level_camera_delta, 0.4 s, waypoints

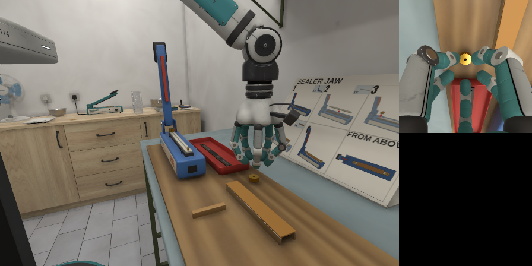R 132 188 445, 0 100 0, -84 -1 54, 36, tips 0 -26 147, 25 -8 146, 15 21 146, -15 21 146, -25 -8 146. Camera 266, -1 25 97, 100 4 0

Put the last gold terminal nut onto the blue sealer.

R499527501500484498499t500500500i500500500m500500500r500500500l500500500
